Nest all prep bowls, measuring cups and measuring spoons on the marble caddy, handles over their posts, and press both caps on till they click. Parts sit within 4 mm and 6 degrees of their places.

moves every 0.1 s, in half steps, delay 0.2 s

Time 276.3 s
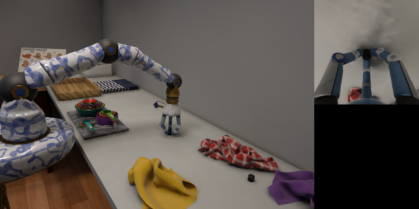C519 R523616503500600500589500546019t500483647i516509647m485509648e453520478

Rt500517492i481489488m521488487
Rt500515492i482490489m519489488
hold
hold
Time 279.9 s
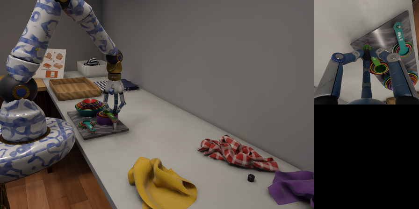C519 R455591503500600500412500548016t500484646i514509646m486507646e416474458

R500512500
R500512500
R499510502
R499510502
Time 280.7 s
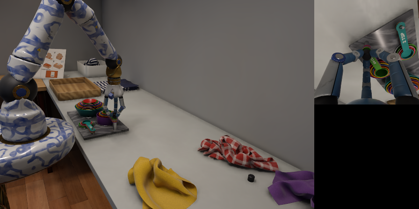C519 R455596503501600500412500548016t500484646i514509646m486507646e418475460

R500512500t500517491i479487486m522488486
R500512500t500519490i477486485m525487484
Rt500520489i476485483m526486482
hold
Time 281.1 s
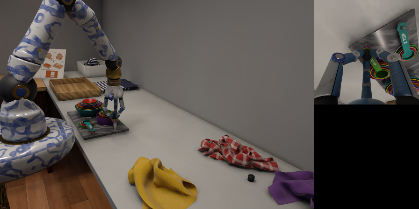C519 R455598503501600501412501548015t500485646i514508645m487507646e419476461

hold
R500504500m525486483
R500500500
R500500500
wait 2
R500498500
R500496500
Rt500514493i482488489m519490489
R500496500t500516492i480487487m521489487
Rt500518491i478486485m524488485
Rt500520489i475485483m526486482
R500500500
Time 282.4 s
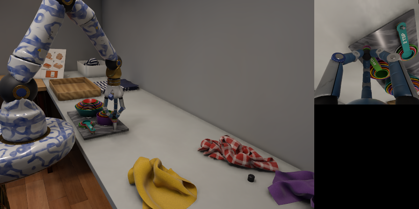C519 R455597503501600500412500548015t500484646i514508646m487508646e418476461

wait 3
Rt500517491i479487486m522488486
Rt500507497i490494495m510495495
Rt500499500i500500501m500500501
Rt500499500i501501500m499501500
Rt500498500i501501500m499501500
Rt500498499i502501499m499501499
Rt500496499i504502499m496502499
Rt500490500i510505499m489506499
Rt500485501i513507500m486508500
Rt500487501i511506501m488507501
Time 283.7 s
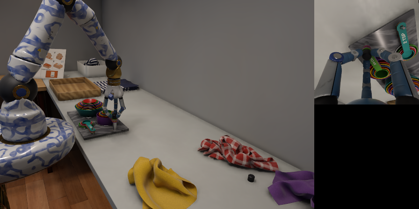C519 R455597503501600500412500548023t500480646i517510646m484509646e419476461

hold
hold
R500498500
R507484497
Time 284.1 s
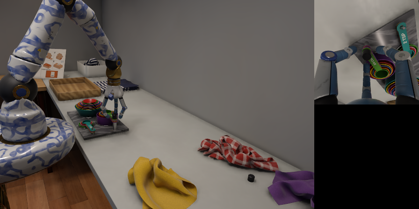C519 R455597503501600500412500548052t500466647i529517646m471517647e419476461

R519466496500502500500
R551466488499506497500
R583478480499510497500
R605490476499512497500
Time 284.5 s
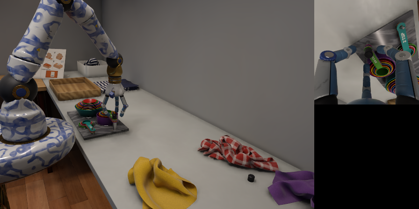C519 R457593503501600501412501548054t500465647i530517647m470517647e418475459

R614496472499514494500
R617500472497514493500
R617502472497514493500
R617502472499514494500
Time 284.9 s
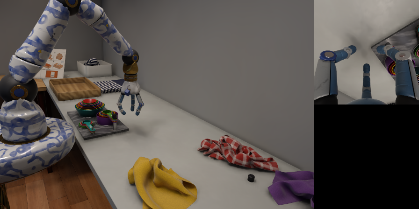C519 R478590498503600500417503556054t500465647i530517647m470517647e426478459

R617500472500514493500
R617500472500514493500
R617502472500514493500
R617502472498514492500
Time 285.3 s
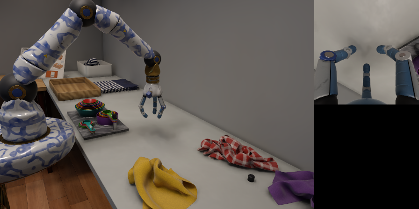C519 R504590492506600498424506565054t500465647i530517647m470517647e439488459

R617502472498514492500
R612502476500512493500
R605502476500512493500
R581502482500510493500
